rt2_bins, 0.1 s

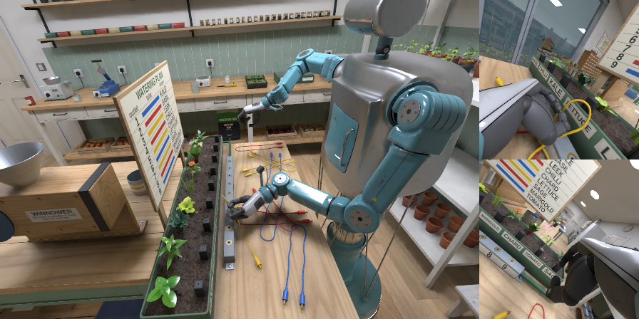R 443 -332 175, 36 0 -93, 93 0 36, 12, tips 17 28 106, 18 66 108, 6 44 74. L 544 126 61, 91 -21 -35, -22 -97 0, 0, tips 20 -36 106, 19 -53 107, 6 -45 63. Base. Camera 479 717 652, 1 -84 -54, -100 3 -7

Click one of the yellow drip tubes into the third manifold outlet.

0 128 128 128 128 128 128 222 128 128 128 128 128 128 128 128 128 129 128 131 128 128 128 254 128 128 128 128 128 128 128 128 128 128 128 128
